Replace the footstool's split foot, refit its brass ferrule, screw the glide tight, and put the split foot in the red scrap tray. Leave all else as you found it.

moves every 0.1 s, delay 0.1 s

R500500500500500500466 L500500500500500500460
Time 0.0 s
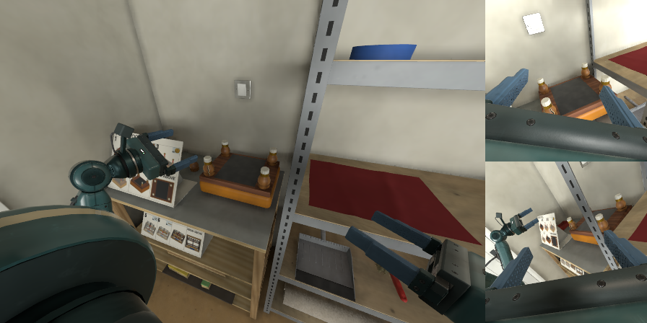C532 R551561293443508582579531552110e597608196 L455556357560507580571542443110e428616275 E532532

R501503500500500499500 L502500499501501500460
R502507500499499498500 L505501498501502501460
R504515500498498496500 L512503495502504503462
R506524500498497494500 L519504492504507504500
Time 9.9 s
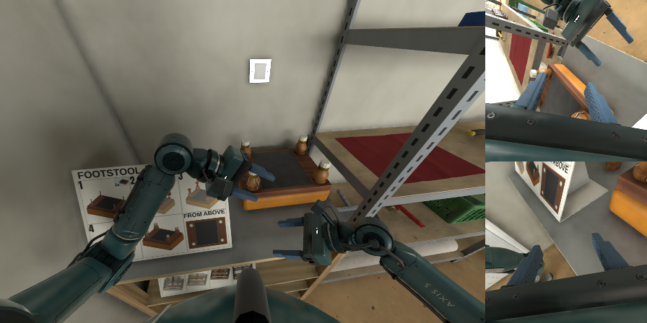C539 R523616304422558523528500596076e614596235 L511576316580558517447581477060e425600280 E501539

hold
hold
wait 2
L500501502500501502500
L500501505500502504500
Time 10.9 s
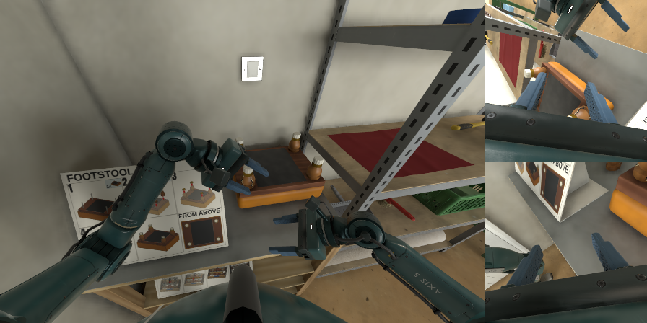C539 R521615305421558521526500597076e614596238 L509577321573567514436574480060e424595283 E500539

L497505523501509517500
L497505523501509517500
L497505522501509517500
L497505523502508517500e507463522
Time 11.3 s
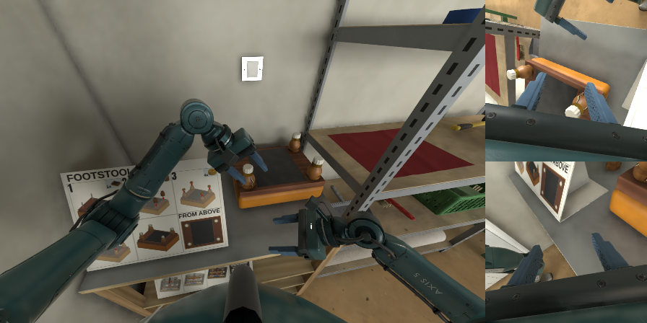C539 R521615305421558521526500597076e614596238 L508580331556582506418557490060e428584294 E500539

L497505523502508517500e505461520
L496504524501509517500e507459518
L496504523501509517500e512461515
L496503523502509516500e515461513
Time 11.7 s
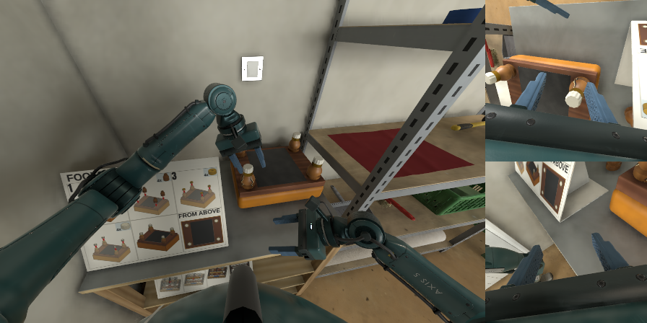C539 R521615305421558521526500597076e614596238 L507581340534594501406534503060e432568303 E500539

L497503523502509516500e521465510
L497503524502508516500
L497503521501507514500
L497502517501506512500
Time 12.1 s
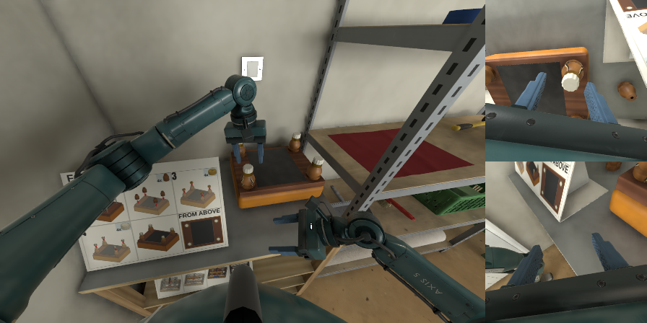C539 R521615305421558521526500597076e614596238 L505583350511599499402511516060e440553307 E500539

L498500511501504508500
L499500507501503505500
L499500504501501503500
L500500501
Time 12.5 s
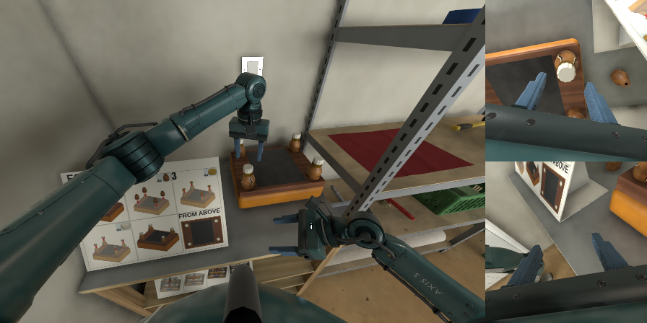C539 R521615305421558521526500597076e614596238 L504584354500600500402500522060e448548308 E500539

hold
hold
L500500500500520499491
L500500500500540500500
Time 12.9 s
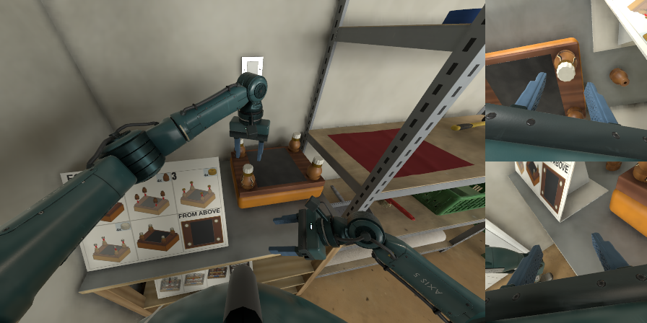C539 R521615305421558521526500597076e614596238 L504584354500600500403500524060e449548308 E500539

L500500500499548500500
L500500500499549500500
L500501501500549500500
L500500500500549500500
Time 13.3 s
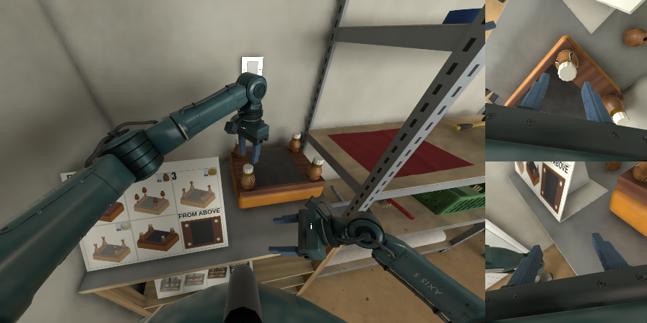C539 R521615305421558521526500597076e614596238 L504584354500600500441500581051e448547308 E500539

L500500500500549500500e498494501
L500500500500549500500
L499500500500549500500
L500500500499549501500
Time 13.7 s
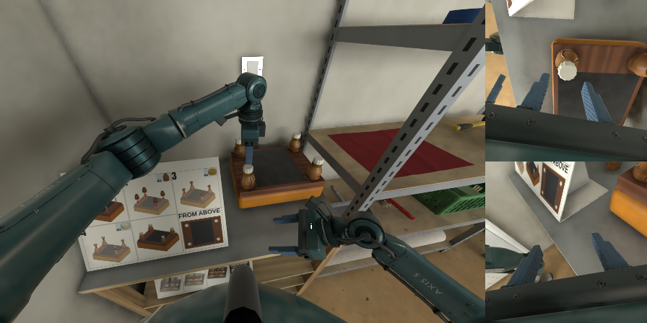C539 R521615305421558521526500597076e614596238 L504584354500600500510500600051e447545308 E500539

L500500500499549501500
L501500500500546500500
L500501500500531500500
L500503500500515500500
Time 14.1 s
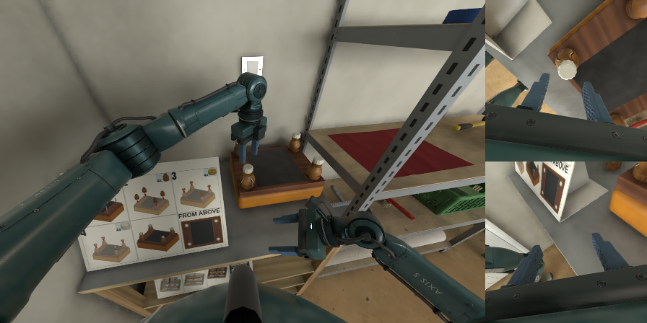C539 R521615305421558521526500597076e614596238 L504584354500600500570500572051e447545308 E500539

L500505501500508500500
L500508501500509500500
L500511502500512500500
L500513502500514500500
